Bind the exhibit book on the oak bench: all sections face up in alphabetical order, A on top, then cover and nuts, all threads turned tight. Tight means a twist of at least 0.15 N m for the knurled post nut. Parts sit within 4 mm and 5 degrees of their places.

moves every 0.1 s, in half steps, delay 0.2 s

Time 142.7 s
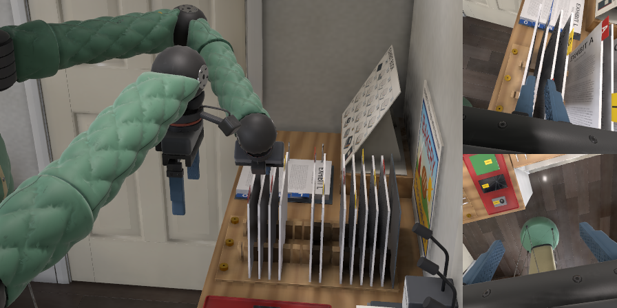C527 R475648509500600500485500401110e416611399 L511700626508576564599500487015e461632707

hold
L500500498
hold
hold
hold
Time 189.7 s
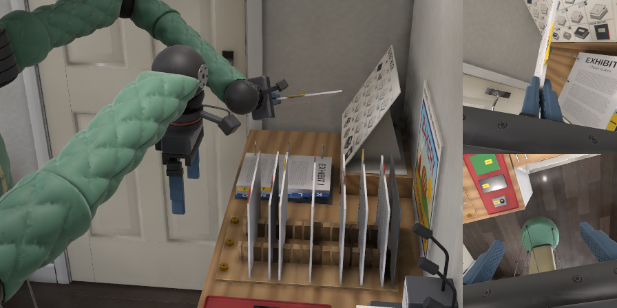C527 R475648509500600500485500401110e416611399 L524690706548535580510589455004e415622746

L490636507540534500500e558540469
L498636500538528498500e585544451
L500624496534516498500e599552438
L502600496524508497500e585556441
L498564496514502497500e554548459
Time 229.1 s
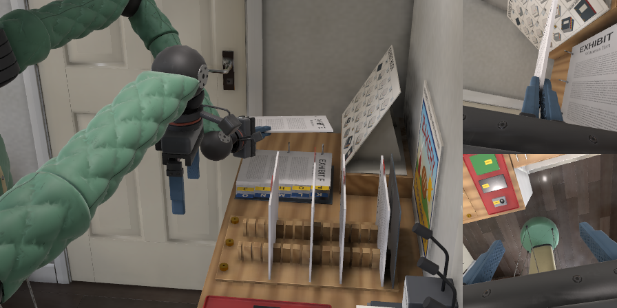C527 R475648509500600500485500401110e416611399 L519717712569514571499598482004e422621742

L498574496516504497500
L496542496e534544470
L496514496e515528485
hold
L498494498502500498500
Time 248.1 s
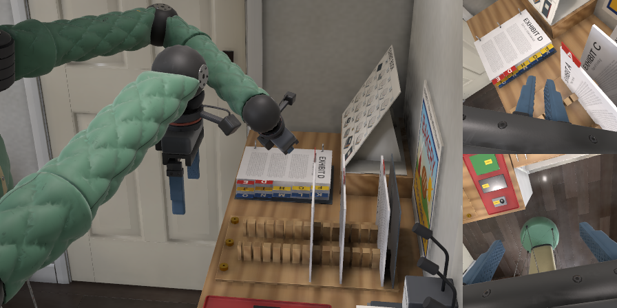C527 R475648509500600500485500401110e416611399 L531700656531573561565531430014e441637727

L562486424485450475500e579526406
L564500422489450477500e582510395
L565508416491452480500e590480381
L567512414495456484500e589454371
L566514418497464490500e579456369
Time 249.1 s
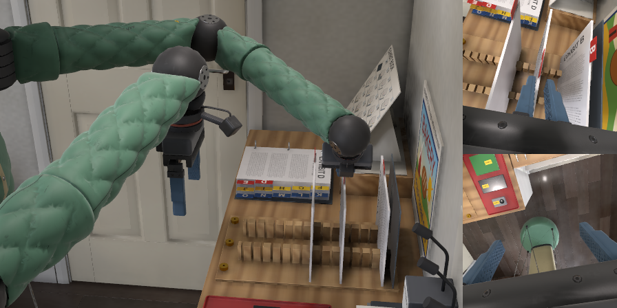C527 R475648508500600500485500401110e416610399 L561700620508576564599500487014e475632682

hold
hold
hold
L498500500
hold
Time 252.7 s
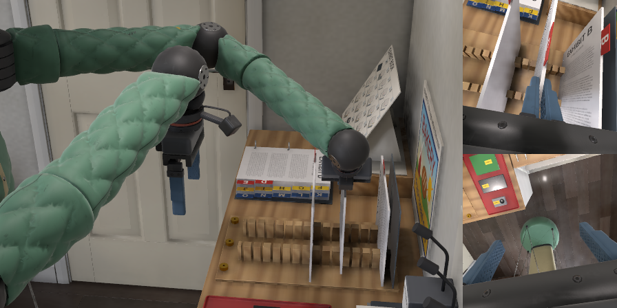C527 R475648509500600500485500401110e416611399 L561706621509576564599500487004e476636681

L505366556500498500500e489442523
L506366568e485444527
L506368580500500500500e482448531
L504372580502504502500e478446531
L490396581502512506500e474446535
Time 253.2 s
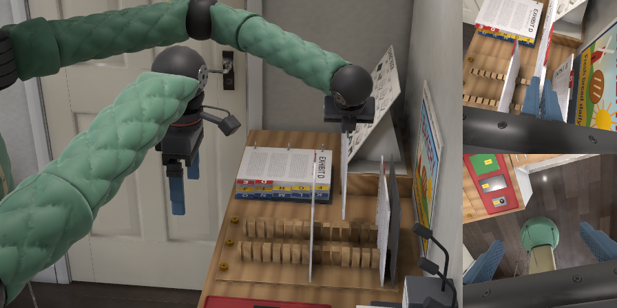C527 R475648509500600500485500401110e416611399 L562673633508577563599500487004e471620690

L476422581505520510500e464454546
L459454584507532520500e457472556
L444482583510540528500e453490561
L440502581514542533500e455500557
L438510582518544537500e457500550
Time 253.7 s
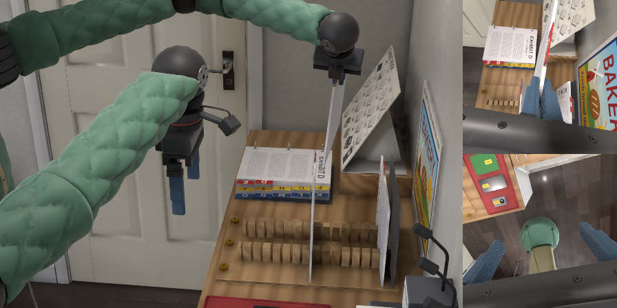C527 R475648509500600500485500401110e416611399 L558653654512576564595511470004e460607706

L440518575522544537500e458500544
L442520575524542535500e456502544
L442522573528542533500e456504542
L442528575530542532500e454508543
L444536575532542528500e450512543
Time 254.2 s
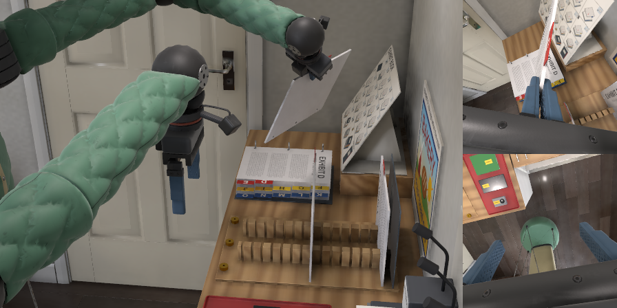C527 R475648509500600500485500401110e416611399 L543658675516568571568545442004e445606723

L444546575533542526500
L446558573535540524500
L446572573537540522500
L450590571537540518500e448536537
L451604565537538514500e452536533
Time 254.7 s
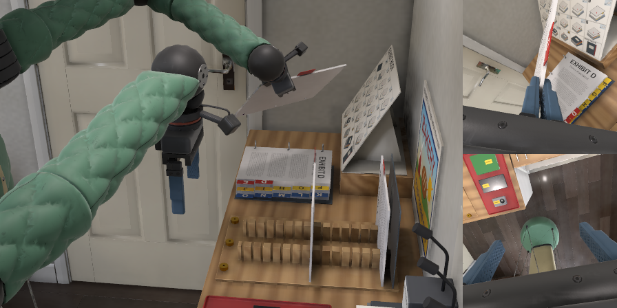C527 R475647509500600500485500401110e416611399 L530670695531551580531575441004e428610737

L459614556539538510500e469536520
L465624548540540508500e483538511
L476630533542540506500e512534495
L485636521542540504500e541538480
L496634506540534502500e572538460
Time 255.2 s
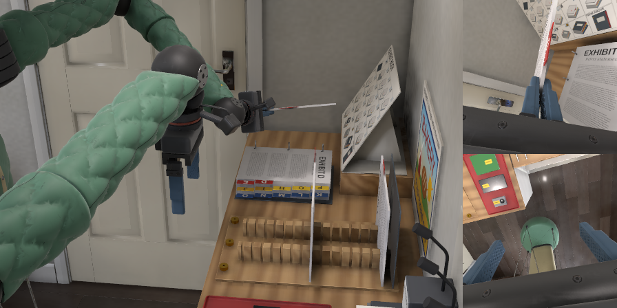C527 R475648509500600500485500401110e416611399 L520700710557527577505593464004e413620747

L500636500538526500500e597548443
L502622496532516496500e603554434
L500604496524508497500e594558433
L496568496514502497500e561548453
L496532496e527538476
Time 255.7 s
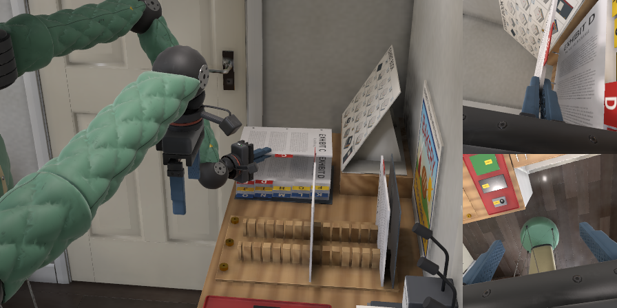C527 R475648509500600500485500401110e416611399 L520734712575503567500600496004e427631738

L494508500
hold
hold
hold
L500496498504500498500
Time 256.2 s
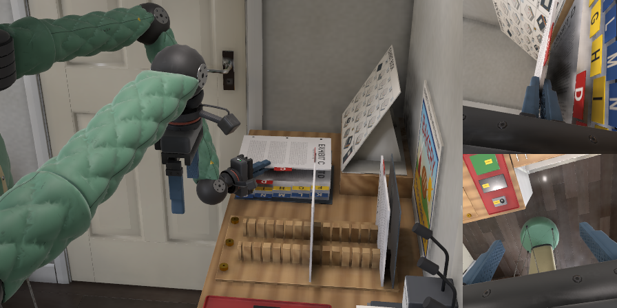C527 R475647509500600500485500401110e416611399 L519741712575501566500600499004e433637734

hold
L498494498
Le504510496
L498492496502502498500e498512500
L500494496e494518502
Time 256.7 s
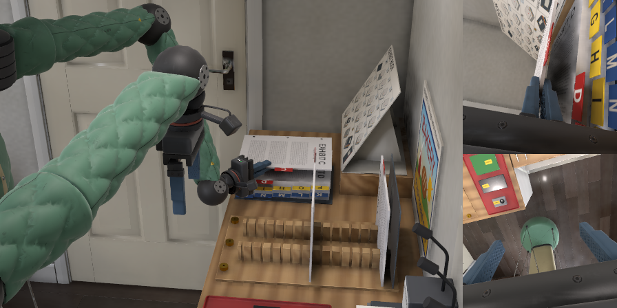C527 R475648509500600500485500401110e416611399 L520741712575500566500600500004e434638733

L502494496502502498500e498514500
L502496496500502500500e498512500
L500500496e496518500
L498504496498502498500e498522498
L496510498496502498500e502520496
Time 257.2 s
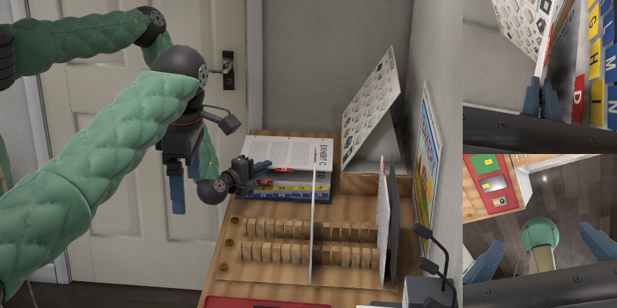C527 R475648509500600500485500401110e416611399 L520741711576501565500600499004e430640736

L498512500494500500500e502518496
L498512500492500500500e498520498
L498512500488500501500e492516502
L498508500488500503500e490512505
L498494500502500500500e514500491
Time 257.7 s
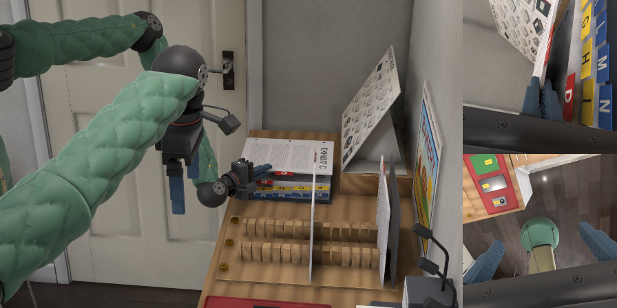C527 R475648509500600500485500401110e416611399 L520744711577501564500600497005e428644737

hold
hold
L498492498
hold
hold
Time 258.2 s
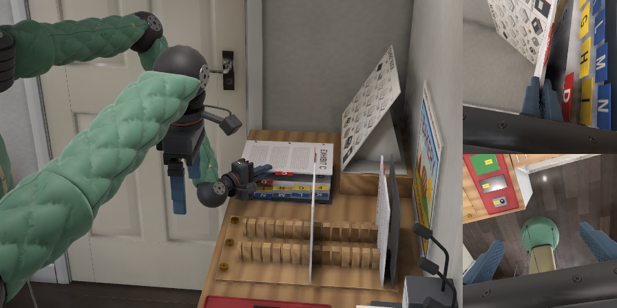C527 R475648509500600500485500401110e416611399 L520745711577502564500600497004e427644737

L498496498e504510496
L498498500500500500500e498516498
L498502500496500500500e494518500
L498502500494500500500e496514500
L498500498496500498500e496514500
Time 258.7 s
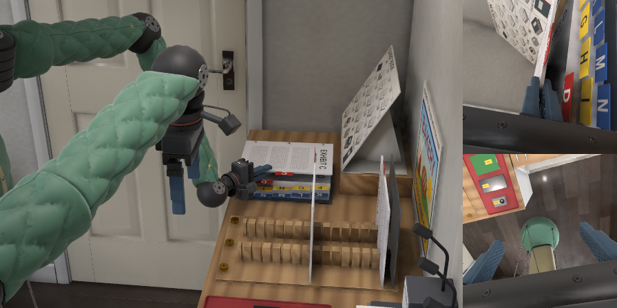C527 R475648509500600500485500401110e416611399 L520745711576503564500600496004e426645738

L498498498498500498500e496512500
L498496498e504508496
hold
hold
hold
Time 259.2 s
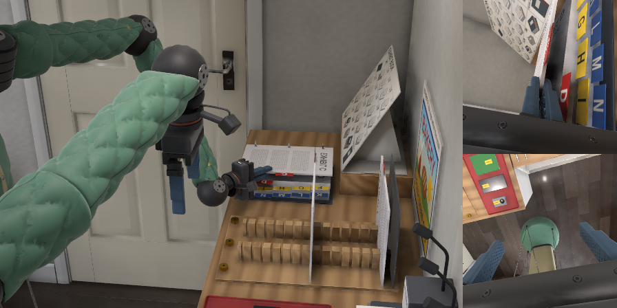C527 R475648509500600500485500401110e416611399 L520746711576506564499600492004e423648739

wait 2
L496494498
hold
L498494498
hold
L498496498500500500511
hold
Le504512496
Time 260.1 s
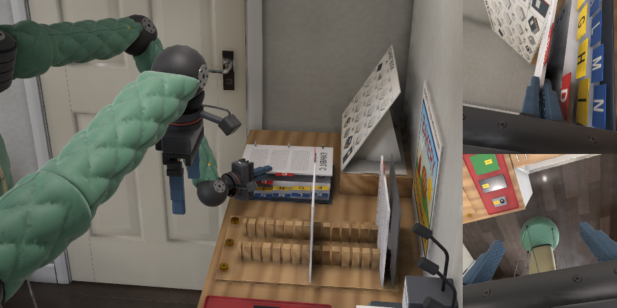C527 R475648509500600500485500401110e416611399 L520746711576506564499600492004e423647739

L498496498
hold
hold
L498496498e502512496
L492496494498500500500e496510500
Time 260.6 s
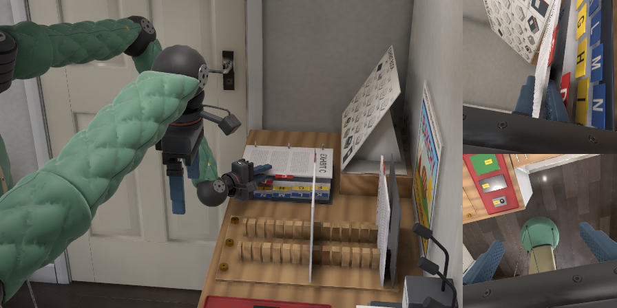C527 R475648509500600500485500401110e416611399 L520746711576506564499600492015e422648740

L483494489492500500500
L471492476484500503500
L456494466478500503500
L446494459472500504500
L446490459470502504500
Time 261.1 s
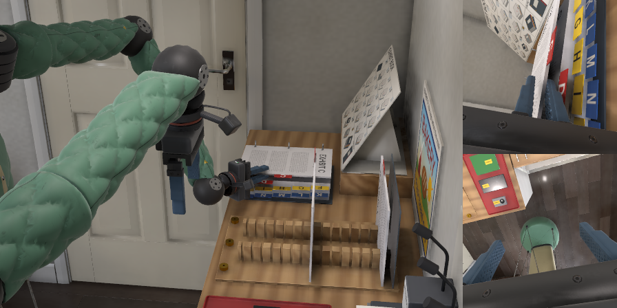C527 R475648509500600500485500401110e416611399 L517746708576512564497599484015e419649741

L452474465466500506500
L462456472464500506500
L481434475462496506500
L499418474458492506500
L524412463456482504500e496468504
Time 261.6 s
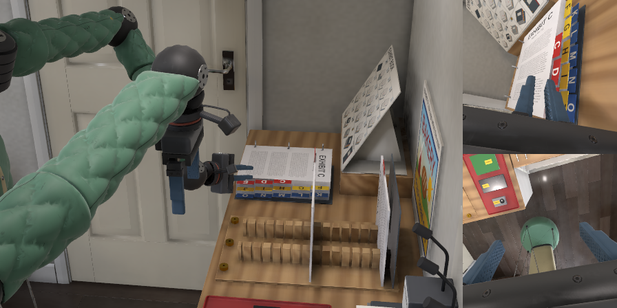C527 R475648509500600500485500401110e416611399 L505740699575533557493590457015e408644748

L545418449458470502500e541478486
L564426430462460500500
L576430422464454498500
L579432415466450494500
L578432420469448492500
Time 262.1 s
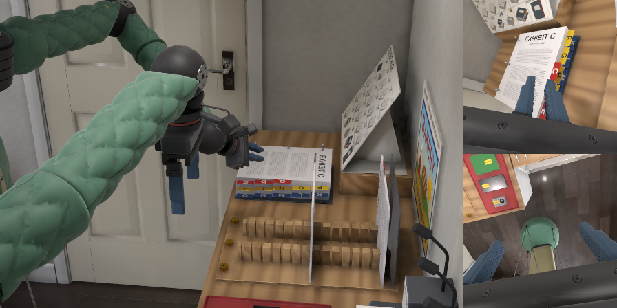C527 R475648509500600500485500401110e416611399 L515720687561555557506568427015e409637748

L577428416469448490500e618504421
L578428418471450488500e612502418
L577432416471450484500e607504412
L581438413473450479500e603506408
L581448415475450479500
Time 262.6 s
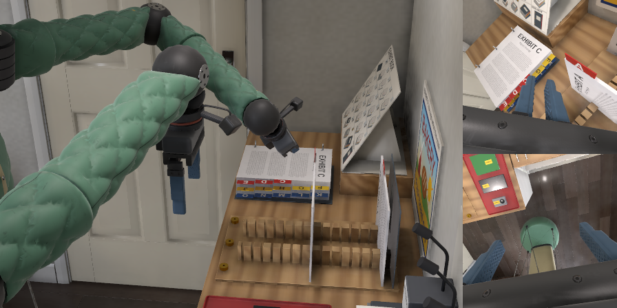C527 R475648509500600500485500401110e416611399 L536704666539568562546544423015e436637732

L581460415477450477500
L581474415481450475500
L581490415484450473500e586530381
L583502413487450475500e587526367
L589510409491448476500
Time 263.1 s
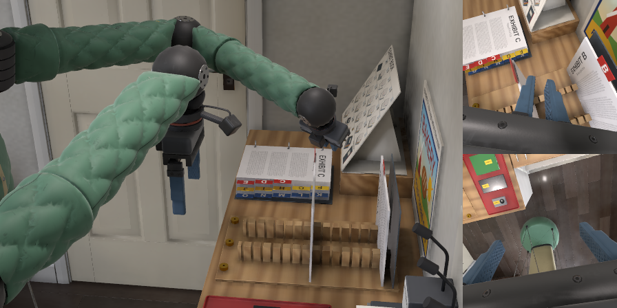C527 R475648509500600500485500401110e416611399 L558694644525575561582517446015e458640709

L589516409495454482500
L587520409497462488500
L572518426500474492500
L553512445500486496500e539506376
L527504476502496498500
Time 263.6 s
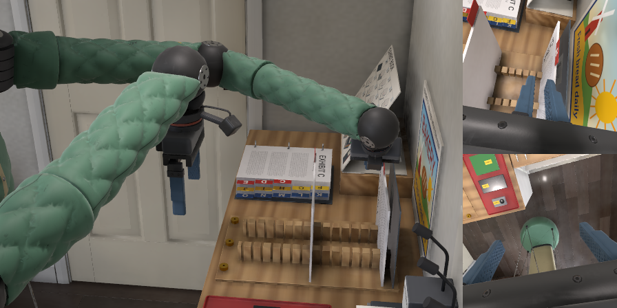C527 R475648509500600500485500401110e416611399 L580699622510577563599501483015e477647675

hold
L498498504500500498500
hold
hold
L500502502
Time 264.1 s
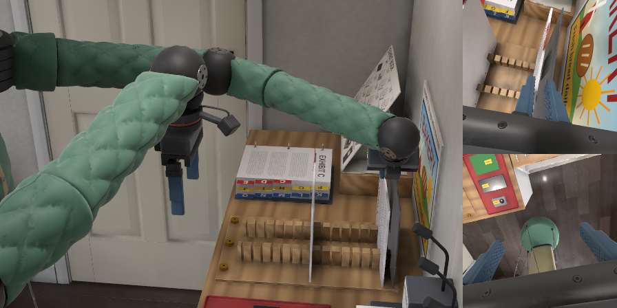C527 R475648509500600500485500401110e416611399 L586700616508576564599499488015e481647661

L500504502
L498512504
L496522504
L496538506500500502500
L498550504
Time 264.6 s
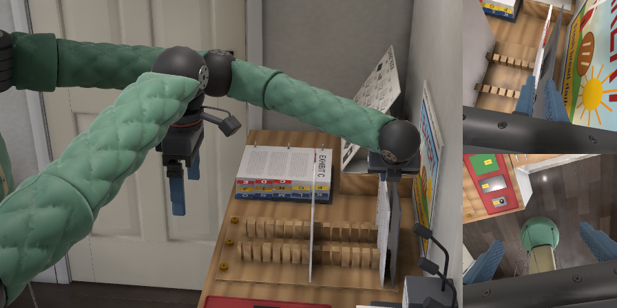C527 R475648508500600500485500401110e416611399 L586702616509576564599499488015e481647660

L498554502
L498548502
L498532502
L496518502498502500485
L496506502
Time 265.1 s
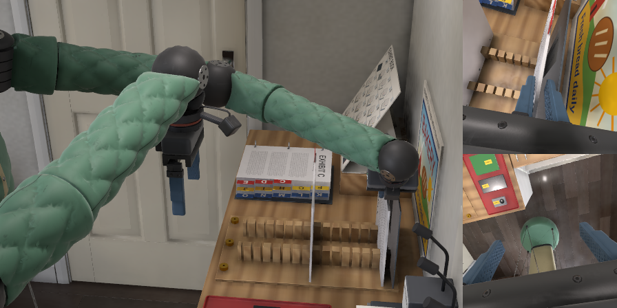C527 R475648509500600500485500401110e416611399 L586714617508576564599500488015e481654658

L496500502500500498500
hold
hold
L498498502500500500500
hold
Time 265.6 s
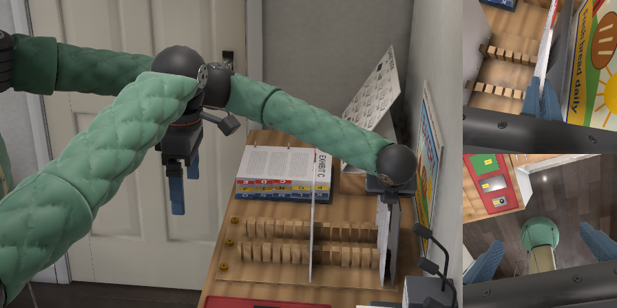C527 R475648509500600500485500401110e416611399 L586716617508576564599500487004e480655658

hold
L498498502
hold
L498486502e509492473
L498466502
L498430502
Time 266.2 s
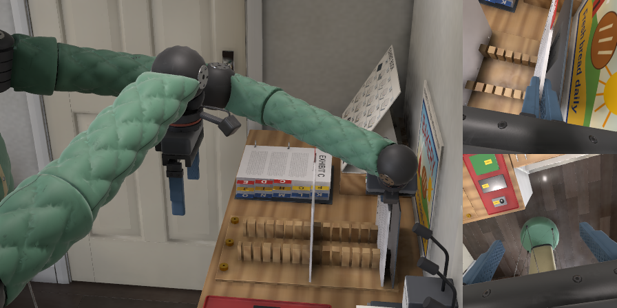C527 R475648509500600500485500401110e416611399 L586716617508576564599500487004e480655658

L496400502
L499376514e512448495
L502366530e508440504
L503364552e505440512
L506364568e503438516
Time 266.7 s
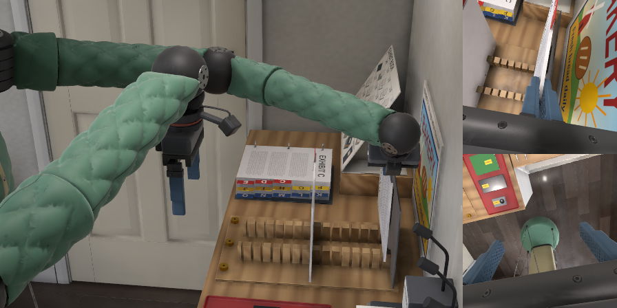C527 R475648509500600500485500401110e416611399 L586695619508577564599500487004e481646662

L506364580e499438520
L505366582e495442520
L488388581502508504500e488450535
L469412586503520510500e477462557
L441446591505532520500e460464582
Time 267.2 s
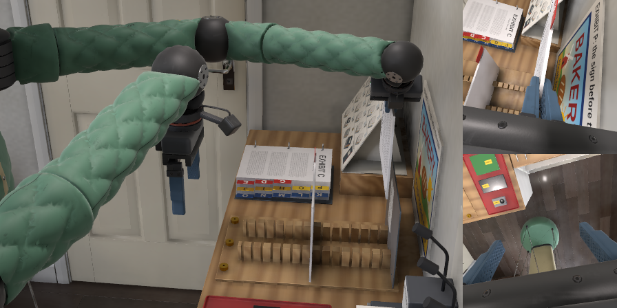C527 R475648509500600500485500401110e416610399 L588662636509577563599500487004e479630674

L421474590508540528500e449472595
L409500589514544533500e443486595
L409512585518544537500e444498583
L412514579522542537500e450496571
L414522579524542537500e446500569
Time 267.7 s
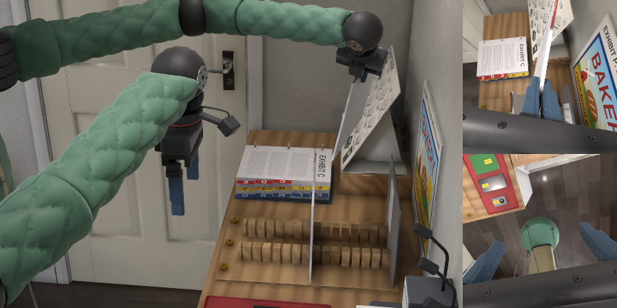C527 R475648509500600500485500401110e416612399 L571654659513574566587522457004e465621700

L414526579526542535500e438498572
L412532581530542532500e434504570
L414536579532542528500e432504566
L416542579533542526500
L418556579535540524500
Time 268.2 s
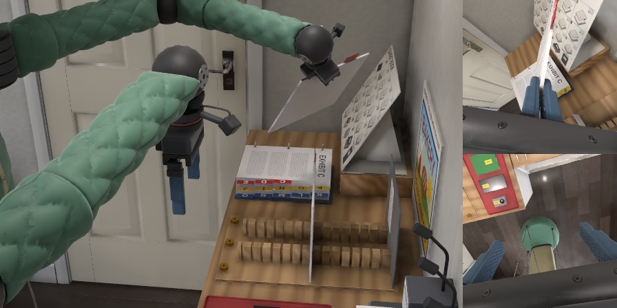C527 R475648509500600500485500401110e416611399 L550661681520562576554557438004e447619723

L420572577537540522500
L422588574537538520500
L428596568537536516500e426530546
L433610562537536512500e438528535
L443618551537538510500e451530525
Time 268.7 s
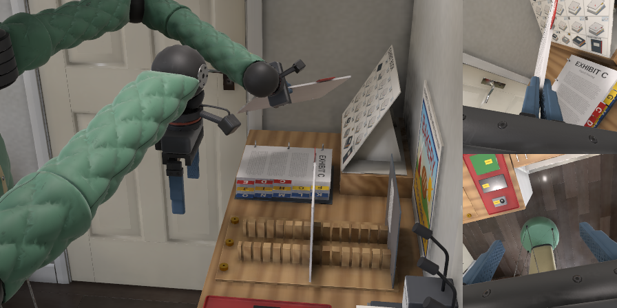C527 R475648509500600500485500401110e416611399 L530679701539543581520583447004e423624741

L460622538538538508500e477530511
L471632526542540506500e502534498
L487636513542536502500e533540482
L494640502540530500500e562552465
L500630496534520498500e581554451
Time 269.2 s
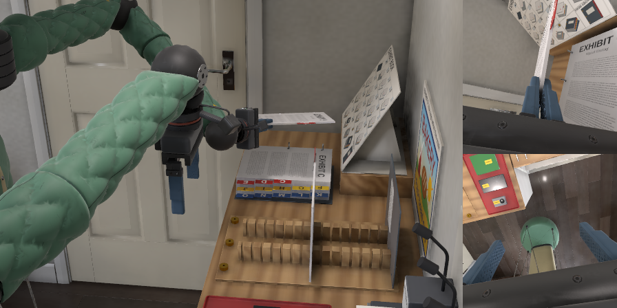C527 R475648509500600500485500401110e416611399 L520711712565519574500597476004e410631748

L500614496528510496500e581556447
L500578496518504497500
L496546496
L496514498504500498500e515522487
L496500500502500498500
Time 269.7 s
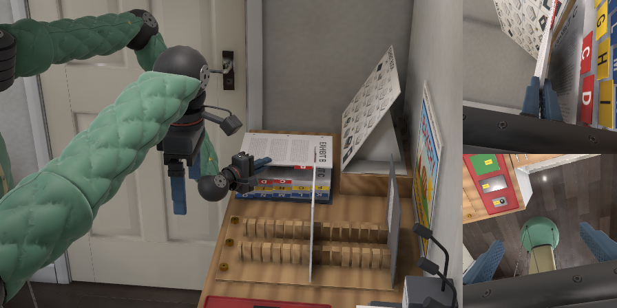C527 R475648509500600500485500401110e416611399 L520740712574501567499600499004e424643739

hold
hold
L500496498502500498500
hold
hold
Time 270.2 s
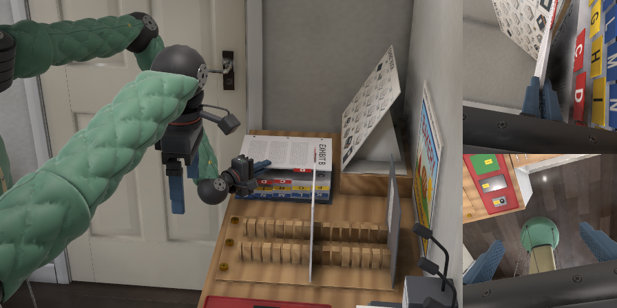C527 R475648509500600500485500401110e416611399 L520741712574501567499600499004e424645739

L498494498502502498500
Le498516498
L498494498
L498496498
L500500496500502498500e506514494
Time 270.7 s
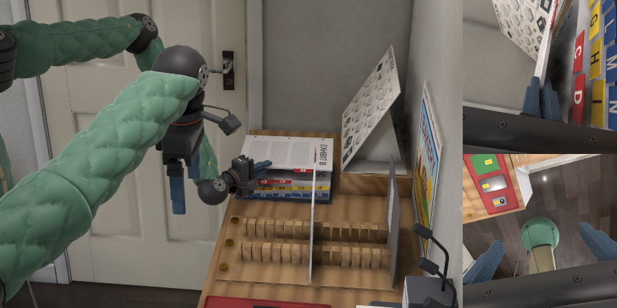C527 R475648509500600500485500401110e416611399 L520741712575500566500600500004e424646739

L500506496498502498500e502516496
L498510498494502500500e504510496
L498508498492500500500e510504493
L498494498502500498500e510504493
hold
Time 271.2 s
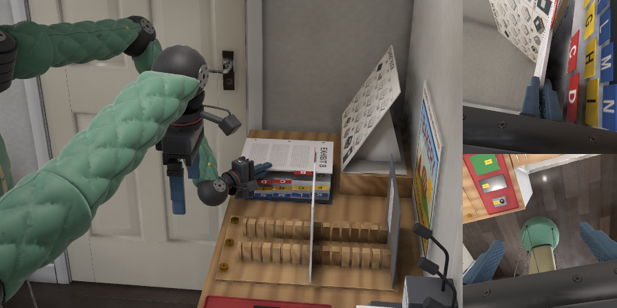C527 R475648509500600500485500401110e416611399 L520744711576503565499600496004e422648740

hold
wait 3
L496496498502500500500
L496498498
L496500498500500500500
L498502500496500498500
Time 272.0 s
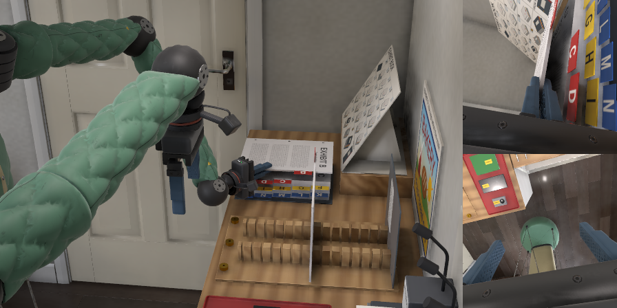C527 R475648509500600500485500401110e416611399 L520743711576502565499600497004e422648740

L498502500494500498500
L496502500494500500500
L496500498496500500500
hold
hold
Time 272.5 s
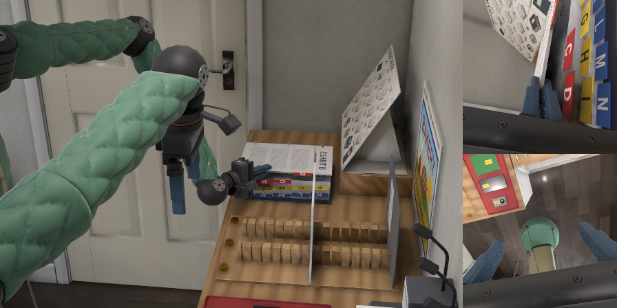C527 R475648509500600500485500401110e416611399 L520745712575506565498600492004e421648740

hold
L498496500500500500510
hold
hold
L498496498
hold
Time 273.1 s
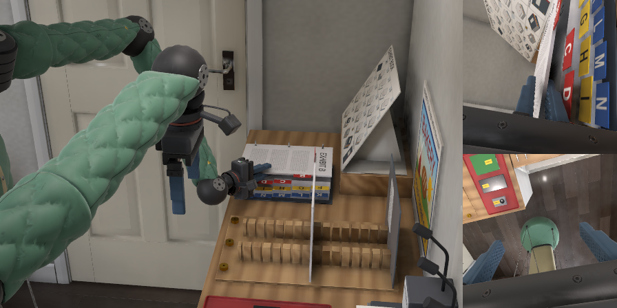C527 R475648509500600500485500401110e416611399 L520745712576507565498600492014e421648740

L498498498
L494498494498500500500
L487496489494500500500
L473496479486500503500
L458496468478500503500
L448492461472500504500
L446488457470500504500
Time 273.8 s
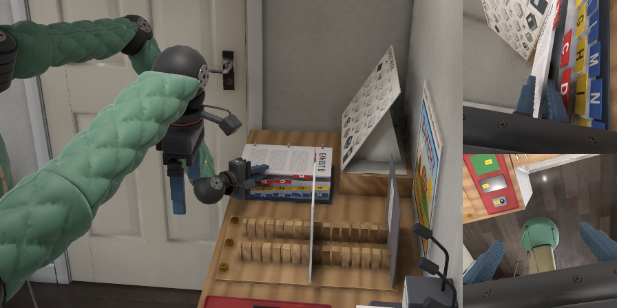C527 R475648509500600500485500401110e416611399 L517746709575512565497599485014e419648741

L452476463468500504500
L462462470466500506500e465468522
L477442477464496506500
L489426479460492504500
L500420470458486504500
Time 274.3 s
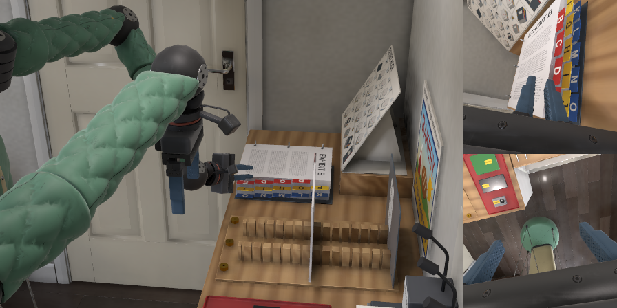C527 R475648509500600500485500401110e416611399 L505740700574532559493591458014e409643747

L514418457456476502500
L525426443460464500500
L532434432464456498500
L536438424468452496500e598500455
L536442424470452494500e599500448
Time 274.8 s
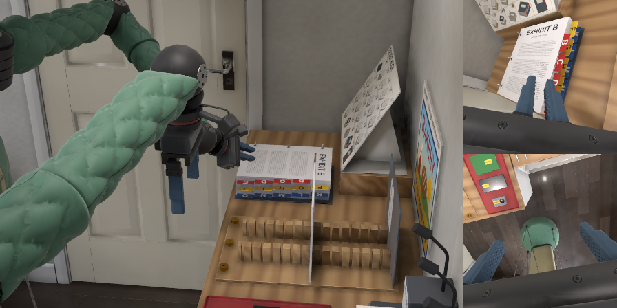C527 R475647509500600500485500401110e416611399 L508722690562555557504570428014e404636750

L536438422469450492500e597498447
L532440424471450488500
L534440422473450485500
L536442424475452483500
L538446420475450481500
